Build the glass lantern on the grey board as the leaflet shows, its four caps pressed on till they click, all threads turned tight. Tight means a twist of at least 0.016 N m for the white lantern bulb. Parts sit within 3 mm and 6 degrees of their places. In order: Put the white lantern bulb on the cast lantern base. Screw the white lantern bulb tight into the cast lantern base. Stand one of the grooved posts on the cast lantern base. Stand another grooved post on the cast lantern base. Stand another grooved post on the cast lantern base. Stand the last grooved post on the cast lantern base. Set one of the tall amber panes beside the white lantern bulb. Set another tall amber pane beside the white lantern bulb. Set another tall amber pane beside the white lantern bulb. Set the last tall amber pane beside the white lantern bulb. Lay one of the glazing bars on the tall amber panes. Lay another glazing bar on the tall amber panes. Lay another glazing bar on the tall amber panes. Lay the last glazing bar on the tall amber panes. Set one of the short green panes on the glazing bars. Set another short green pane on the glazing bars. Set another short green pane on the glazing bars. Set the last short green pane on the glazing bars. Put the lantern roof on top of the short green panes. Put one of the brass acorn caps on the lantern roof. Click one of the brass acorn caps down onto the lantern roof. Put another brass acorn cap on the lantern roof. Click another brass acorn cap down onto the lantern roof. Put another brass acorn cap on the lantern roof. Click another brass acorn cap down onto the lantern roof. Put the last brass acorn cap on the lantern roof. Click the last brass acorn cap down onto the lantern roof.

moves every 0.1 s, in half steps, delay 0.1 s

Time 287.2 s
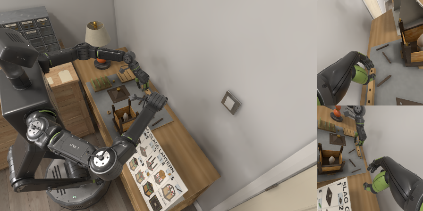C552 R508696399500600501518499598041t515519624i524575626m506575625r490541566l478539559e467658311 L489740476500600499414501552017t515469625i524437625m506437625r491460566l479461560e395692501

L512594555501486499500
L508594537501490499500
L503576520501494499500e514528475
L500548506
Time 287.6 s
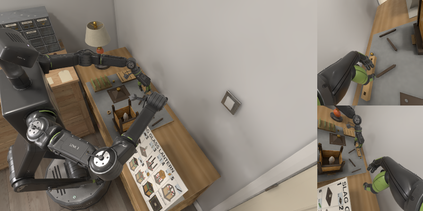C552 R508696399500600501518499598041t515519624i524575626m506575625r490541566l478539559e466658311 L492760487500600499409500542017t515469625i524437625m506437625r491460566l479461560e396701497

L497522500
hold
hold
hold
hold
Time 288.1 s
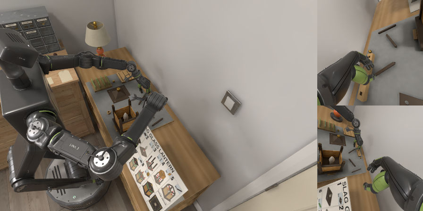C552 R508696399500600501518499598041t515519624i524575626m506575625r490541566l478539559e466658311 L492765487501600500409501542017t515469625i524437625m506437625r491460566l479461560e397703495

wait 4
L499496499
hold
hold
hold
L492504491499498499500
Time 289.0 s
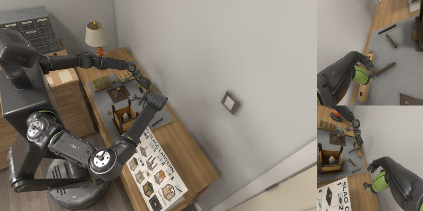C552 R508696399500600501518499598041t515519624i524575626m506575625r490541566l478539559e466658311 L492765487501600500409501542017t515469625i524437625m506437625r491460566l479461560e397703495

L489512483
L482524476499498501500
L480530469497496500500
L485528476
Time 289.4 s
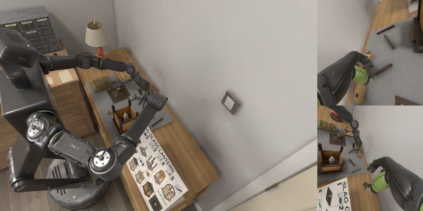C552 R508696399500600501518499598041t515519624i524575626m506575625r490541566l478539559e466658311 L491768484501600499409501541017t515469625i524437625m506437625r491460566l479461560e395705495

L490524487
L494520494
L496518496
L497508500
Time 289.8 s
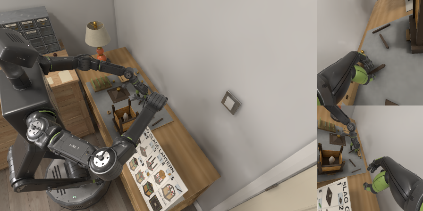C552 R508696399500600501518499598041t515519624i524575626m506575625r490541566l478539559e466658311 L489774480501600498408502540017t515469625i524437625m506437625r491460566l479461560e394708495

hold
hold
L497500500t500494500i500504500m500505500
hold
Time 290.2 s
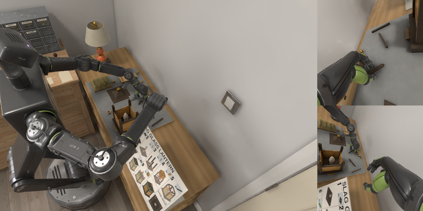C552 R508696399500600501518499598041t515519624i524575626m506575625r490541566l478539559e467658311 L489775480501600498408502539017t515469625i524437625m506437625r491460566l479461560e394709494

L497498500500500500500i500504500m500506500
Lt500492499i500505500m500506500
Lt500493499m500506499
Lt500498499i500505500m500501499
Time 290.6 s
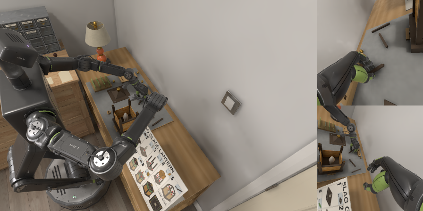C552 R508696399500600501518499598041t515519624i524575626m506575625r490541566l478539559e467658311 L489775480501600498408501539009t515466625i524442625m506443626r491460566l479461560e394709494

Lt500493498i499502499m500503498
Lt501484494i498505497m499507496r499499498l500499498
Lt502475490i497509496m499512495r500500497l501500497
Lt503473489i498511496m499512494l501500497
Lt503475490r500500497l501500497
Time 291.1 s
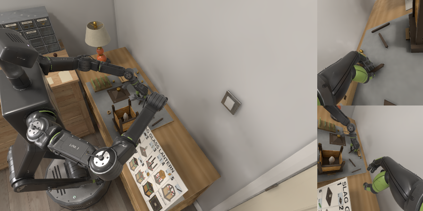C552 R508696399500600501518499598041t515519624i524575626m506575625r490541566l478539559e467658311 L489775480501600498408501539005t515464625i524443625m506444625r490460565l479461559e394709494

Lm499512494r500500497
Ll500500498
Lr500500497l500500498
hold
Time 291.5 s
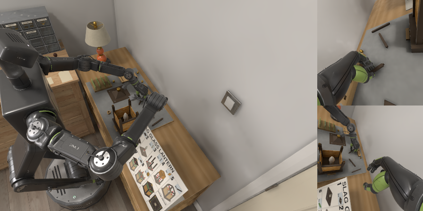C552 R508696399500600501518499598041t515519624i524575626m506575625r490541566l478539559e467658311 L489775480501600498408502539004t516463624i524444625m507444625r491460560l479461554e394709494

Lr500499497l500499498
hold
hold
Li497511495r499499499l500499499
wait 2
Lr500499499l501502502
hold
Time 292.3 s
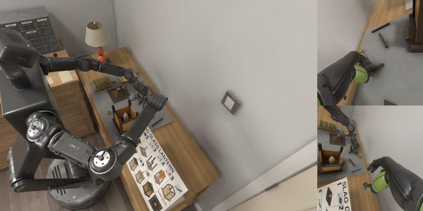C552 R508696399500600501518499598041t515519624i524575626m506575625r490541566l478539559e466658311 L489775480501600498408502539004t516463624i523444625m507444625r490459557l478459552e394709494

Lt502476490
Ll501501501
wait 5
L497482500
L497460500
L494426497500502500500
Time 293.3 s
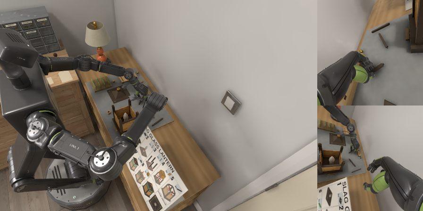C552 R508696399500600501518499598041t515519624i524575626m506575625r490541566l478539559e467658311 L489774480501600498408502539004t515463624i523444625m507444625r490458557l479462554e393708495

L487402490500504500500e491452534
L482390479500510500500e491446534
L475392469499516501500e493452527
L466396455499522501500
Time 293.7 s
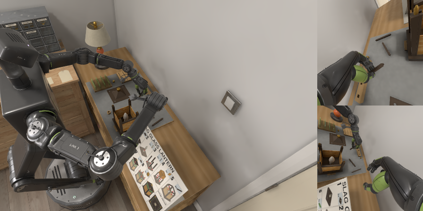C552 R508696399500600501518499598041t515519624i524575626m506575625r490541566l478539559e466658311 L487755477501600498410502543004t515463624i523444625m507444625r490458557l479462554e391699502

L458404443499526501500
L451420433499532501500
L442430425499538501500
L438446418499540501500
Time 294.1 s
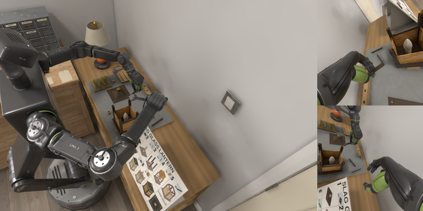C552 R508696399500600501518499598041t515519624i524575626m506575625r490541566l478539559e466658311 L478735465500600498420502560004t515463624i523444625m507444625r490458557l479462554e388691506

L435460412497542500500e501488501
L434476411497542500500
L438492418499540501500
L458506440499530501500
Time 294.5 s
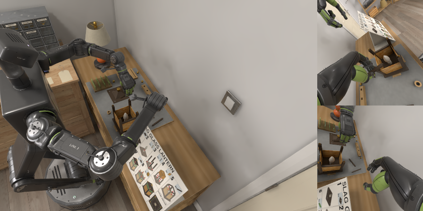C552 R508696399500600501518499598041t515519624i524575626m506575625r490541566l478539559e467658311 L464726447500600498442502582004t515463624i523444625m507444625r490458557l479462554e388689507

L476514467500516500500
L487510487499506501500
hold
hold
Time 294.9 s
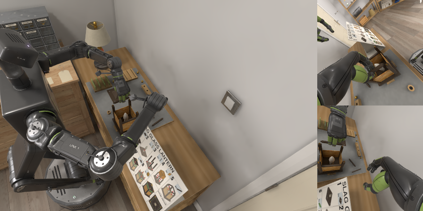C552 R508696399500600501518499598041t515519624i524575626m506575625r490541566l478539559e467658311 L458728438499600498455502589004t515463624i523444625m507444625r490458557l479462554e390691506

L497498500
hold
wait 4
L497500503
hold
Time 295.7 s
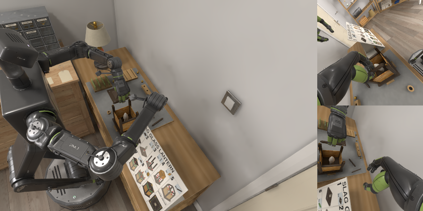C552 R508696399500600501518499598041t515519624i524575626m506575625r490541566l478539559e467658311 L458728438499600497455502589004t515463624i523444625m507444625r490458557l479462554e390691505

hold
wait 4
L496502499501500496500
L494508500501502493500
L494510500501502493500
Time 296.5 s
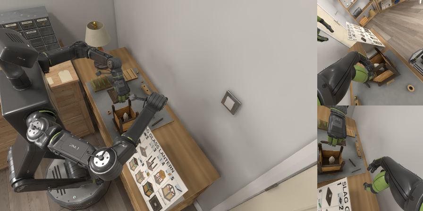C552 R508696399500600501518499598041t515519624i524575626m506575625r490541566l478539559e467658311 L458728438499600497455502589004t515463624i523444625m507444625r490458557l479462554e389692506

L496510501501500496500
L497510500
L500508497
L501508496
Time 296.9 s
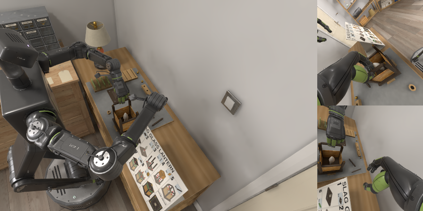C552 R508696399500600501518499598041t515519624i524575626m506575625r490541566l478539559e467658311 L458731438503600499455503590004t515463624i523444625m507444625r490458557l479462554e388693506

L501506496
L499504499
hold
L494500503
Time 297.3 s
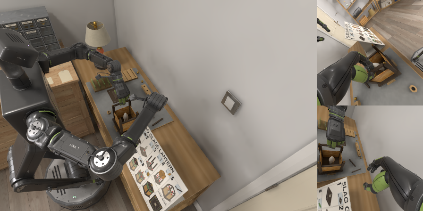C552 R508696399500600501518499598041t515519624i524575626m506575625r490541566l478539559e467658311 L459733437503600499456503590004t515463624i523444625m507444625r490458557l479462554e389694505

L493500504
L496500504
L499500504
L500502500
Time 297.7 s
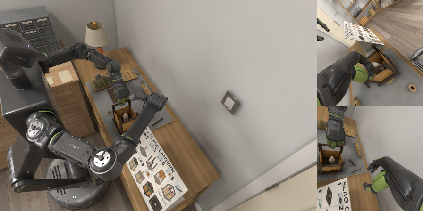C552 R508696399500600501518499598041t515519624i524575626m506575625r490541566l478539559e467658311 L458734438503600499455503590004t515463624i523444625m507444625r490458557l479462554e388694506

L499502499
hold
L497498500
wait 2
L499506499
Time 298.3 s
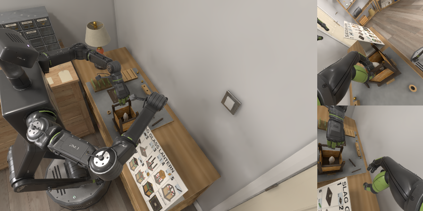C552 R508696399500600501518499598041t515519624i524575626m506575625r490541566l478539559e467658311 L458734437503600499455503589004t515463624i523444625m507444625r490458557l479462554e388695506

L497514497
L496520501
L494520503
L496518504
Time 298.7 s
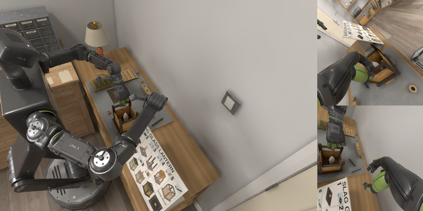C552 R508696399500600501518499598041t515519624i524575626m506575625r490541566l478539559e467658311 L458737437503600499456503590004t515463624i523444625m507444625r490458557l479462554e388696505

L496518504
L496520501
L497518500
L499514499
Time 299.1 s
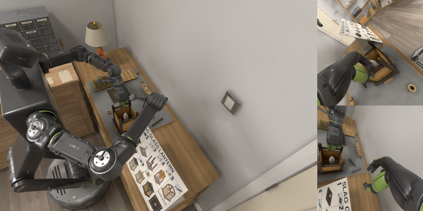C552 R508696399500600501518499598041t515519624i524575626m506575625r490541566l478539559e467658311 L458742438503600498455503589004t515463624i523444625m507444625r490458557l479462554e387699505

L497512500
L497508500e500500500
L497504500e503496500
L497500500
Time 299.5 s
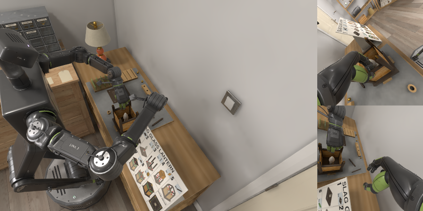C552 R508696399500600501518499598041t515519624i524575626m506575625r490541566l478539559e467658311 L458745437503600499455503589004t515463624i523444625m507444625r490458557l479462554e387700505

hold
hold
Lt501488496i499506498m499506497
Lt499500500i500501500m500501500
Lt500502500i500498500m500498500
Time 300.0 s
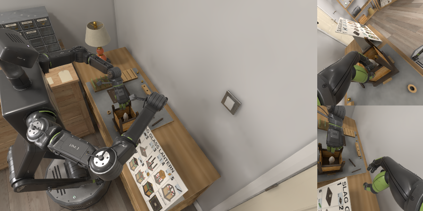C552 R508696399500600501518499598041t515519624i524575626m506575625r490541566l478539559e467658311 L458746437503600499455503589005t515464624i523443625m507444625r490458557l479462554e387700505

Lt500504500i500496500m500496500
Lt500504500i500494500m500493500r500501502l500500501
Li500494500r500500504l500500502
Lt500502500i500498500r500501503l500499504
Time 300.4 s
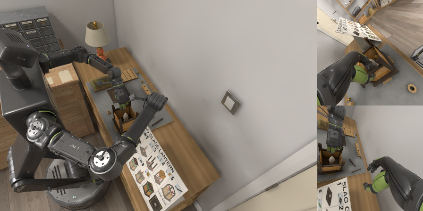C552 R508696399500600501518499598041t515519624i524575626m506575625r490541566l478539559e467658311 L458746437503600499455503589015t515468625i523438625m507439626r490458558l479462554e387700505

Lr500501506
Ll500499503
Lr500501505l500500502
Lr500500502
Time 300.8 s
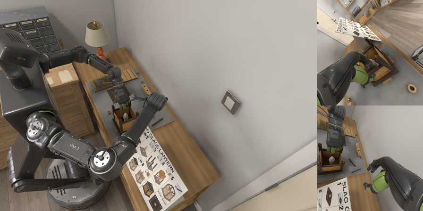C552 R508696399500600501518499598041t515519624i524575626m506575625r490541566l478539559e467658311 L458746437503600499455503589017t515469625i523437625m507437626r490460564l479461558e387700505

hold
Lr500500501
L499490501
L499476501
L497450500
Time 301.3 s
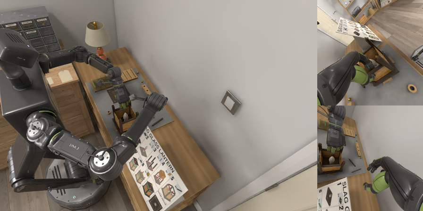C552 R508696399500600501518499598041t515519624i524575626m506575625r490541566l478539559e467658311 L458744437503600498455503589017t515469625i523438625m507437626r490460566l479461559e387699505

L497420500500498500500
L499400501
L497392503
L497388500e516440501
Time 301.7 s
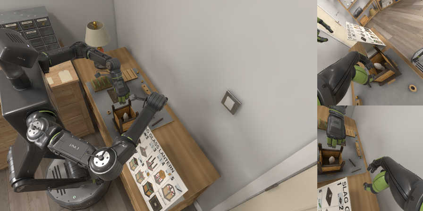C552 R508696399500600501518499598041t515519624i524575626m506575625r490541566l478539559e467658311 L458730438503600499455503589017t515470625i523438625m507437626r490460566l479461559e389692506

L497390500e516440499
L497402500e517446494
L497426500
L499458501
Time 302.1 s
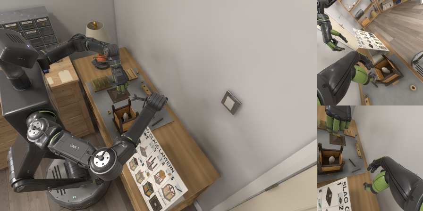C552 R508696399500600501518499598041t515519624i524575626m506575625r490541566l478539559e467658311 L458707438503600499455502589017t515470625i523438625m507437626r490460566l479461559e392680506

L499490501
L497510500
hold
hold
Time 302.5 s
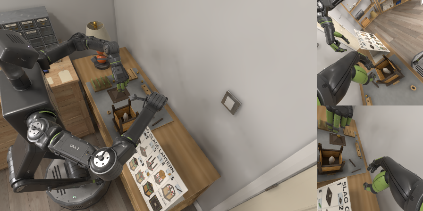C552 R508696399500600501518499598041t515519624i524575626m506575625r490541566l478539559e467658311 L458703437503600499455502589017t515470625i523438625m507437626r490460566l479461559e393678506

hold
L496498501 B500500497
B500500489
B500500477
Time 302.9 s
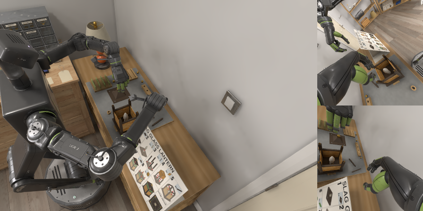C552 R508696398500600501519499598041t515519624i524575626m506575625r490541566l478539559e466658311 L459703437503600499455502590017t515470625i523438625m507437626r490460566l479461559e393678506

B500500465
B500501454
B500501444
B500500437
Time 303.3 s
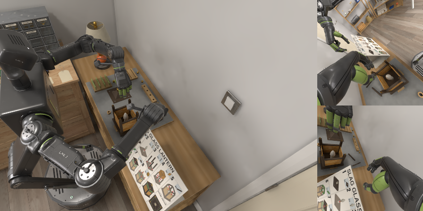C552 R508696381500600501530499595041t515519624i524575626m506575625r490541566l478539559e458658301 L463703425503600498466502594017t515470625i523438625m507437626r490460566l479461559e404678502

B499500431
B499501427
B500501425
B500501425
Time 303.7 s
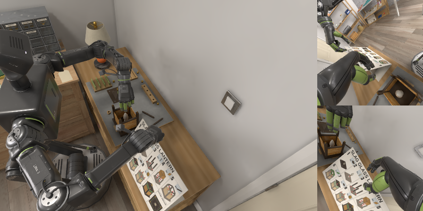C552 R502696350500600501550499587041t515519624i524575626m506575625r490541566l478539559e436658283 L468703403502600498488502599017t515470625i523438625m507437626r490460566l479461559e426678491

B500500427
B500500432
B500501439
B499501446
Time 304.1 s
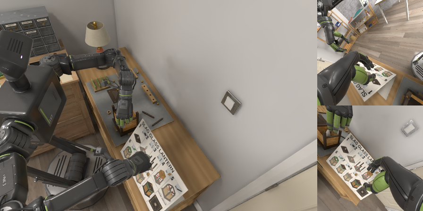C552 R490696320500600501568499574041t515519624i524575626m506575625r490541566l478539559e411658270 L468703379502600498509502600017t515470625i523438625m507437626r490460566l479461559e447678474

L497498504500500500500 B499500456
L497498504 B500500466
B500500478
B500500490
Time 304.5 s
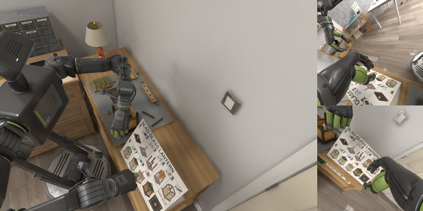C552 R479696305501600501576499564041t515519624i524575626m506575625r490541566l478539559e393658264 L465703366501600498522502598017t515470625i523438625m507437626r490460566l479461559e458678462

hold
hold
hold
hold
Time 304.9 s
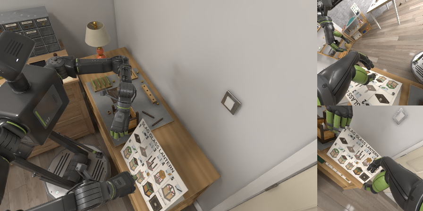C552 R479696304500600501577499564041t515519624i524575626m506575625r490541566l478539559e391658264 L465703366501600498523502597017t515470625i523438625m507437626r490460566l479461559e459678460

hold
E505500
E526500
E557500
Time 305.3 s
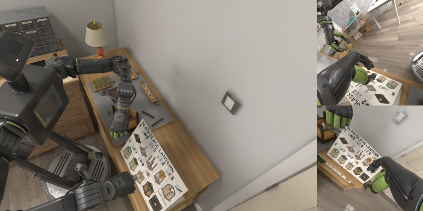C552 R479696304500600501577499564041t515519624i524575626m506575625r490541566l478539559e391658264 L465703365501600498523502597017t515470625i523438625m507437626r490460566l479461559e459678460

E587500
E603500
E598500
E574500
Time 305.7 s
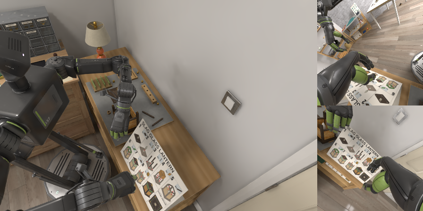C552 R479696304500600501577499564041t515519624i524575626m506575625r490541566l478539559e391658264 L465703365501600498523502597017t515470625i523438625m507437626r490460566l479461559e459678460

hold
hold
hold
hold
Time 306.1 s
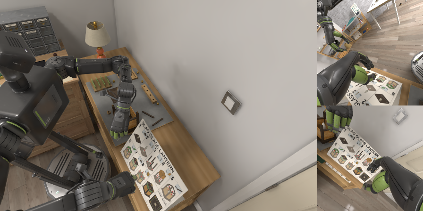C552 R479696304500600501577499564041t515519624i524575626m506575625r490541566l478539559e391658264 L465703365501600498523502597017t515470625i523438625m507437626r490460566l479461559e459678460

hold
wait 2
L507492513500496500500
L518488529500490500500
L536488551500482500500
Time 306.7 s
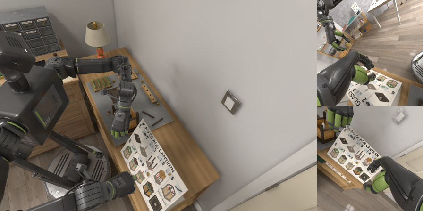C552 R479696304500600501577499564041t515519624i524575626m506575625r490541566l478539559e391658264 L467702367501600498521502598017t515470625i523438625m507437626r490460566l479461559e459678461

L553492572500474500500
L563500585499470502500
L565508589499468502500
L566512588500468500500e473500560
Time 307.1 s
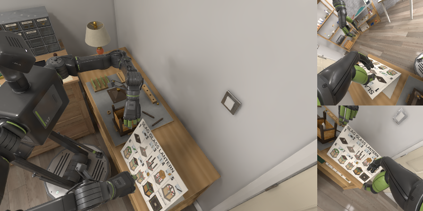C552 R479696304500600501577499564041t515519624i524575626m506575625r490541566l478539559e391658264 L479702383501600498501502600017t515470625i523438625m507437626r490460566l479461559e455678472

L566516585502468501500
L564522586502468501500
L563528585500468500500
L562536582500470500500
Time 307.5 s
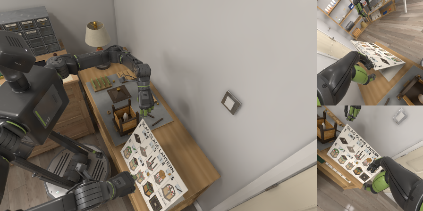C552 R479696304500600501577499564041t515519624i524575626m506575625r490541566l478539559e391658264 L494706402500600498476502597017t515470625i523438625m507437626r490460566l479461559e449679484

L561542581503470500500
L557548576503472500500
L556556575500472500500
L552564569500474500500e486518514
